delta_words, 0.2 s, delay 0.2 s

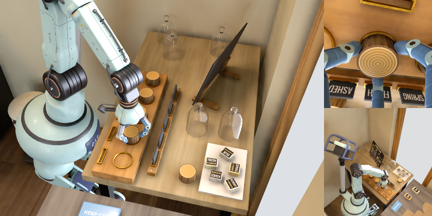R -101 953 793, 0 100 0, 55 0 84, 51, tips 0 -34 146, 29 17 146, -29 16 146. Base. Camera 1013, 0 72 69, 100 0 0

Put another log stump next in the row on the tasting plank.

R right 4 up 24 near 3 open 18t500491500i508505500m492505500 B500500500
